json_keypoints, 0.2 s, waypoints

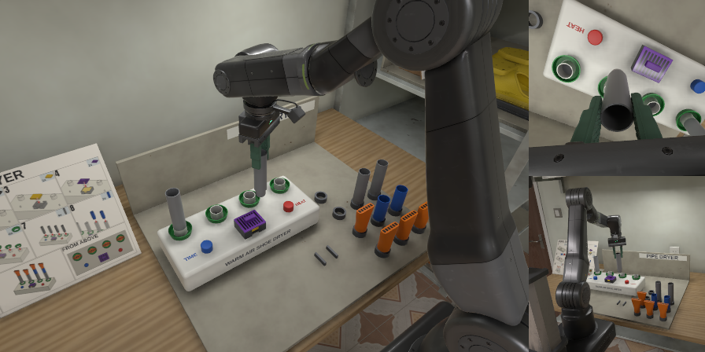R 597 51 250, 0 0 -100, -50 87 0, 31. Base. Camera 44 415 743, 64 -43 -63, -56 -83 0
{"arm": {"points": [597.3, 51.4, 370.1, 609.9, 29.0, 250.2, 584.5, 73.2, 250.1]}, "base": [0.0, 0.0, 0.000]}

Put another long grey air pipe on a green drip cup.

{"arm": {"points": [616.0, 99.9, 373.4, 627.5, 80.5, 253.4, 604.9, 119.7, 253.4]}}
